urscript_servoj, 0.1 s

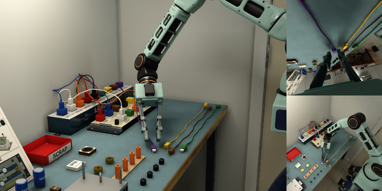R joints 10 55 10 93 33 63 36, 463 153 40, -35 62 -71, -87 -49 0, 26. Torso joints 378. Base. Camera 20 1166 479, 41 -87 -27, -91 -42 -1
servoj([0.1658, 0.9618, 0.1768, 1.6187, 0.5779, 1.1000, 0.6255])
rq_move(207)
set_torso([0.378])
set_base([0.000, 0.000, 0.0000])

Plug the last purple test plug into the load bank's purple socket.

servoj([0.1552, 0.9758, 0.1872, 1.6477, 0.5962, 1.0505, 0.6163])
